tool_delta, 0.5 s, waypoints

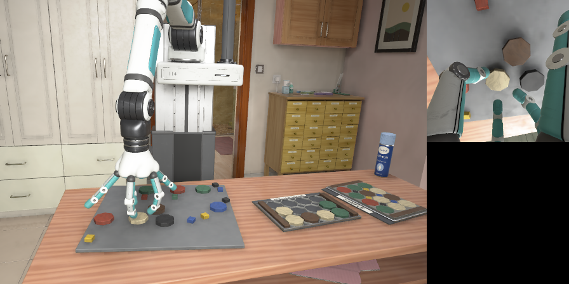R -176 364 721, 0 100 0, 52 0 -85, 54, tips 0 -35 147, 113 -37 129, 21 28 147, -21 28 147, -112 -36 130. Base. Camera 412, 1 26 97, 100 -4 0

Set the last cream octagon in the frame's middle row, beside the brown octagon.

R499500524500500499501t500500500i499500501m500500500r500500500l498499498
